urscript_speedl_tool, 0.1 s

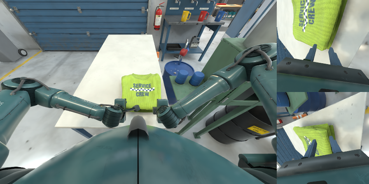R 121 475 282, 5 75 66, 0 66 -75, 43. L -81 475 285, 7 75 65, -2 66 -75, 40. Base. Head 0 50. Camera 1388, 0 77 64, 100 0 0

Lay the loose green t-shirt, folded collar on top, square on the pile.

speedl(in_tool([0.026, -0.019, -0.062, -0.26, -0.04, 0.01]), a=5) # right
rq_move(149) # right
speedl(in_tool([-0.022, -0.023, -0.061, -0.27, -0.06, -0.02]), a=5) # left
rq_move(150) # left
set_base([0.000, 0.000, 0.00])
set_head([0.00, 0.00])
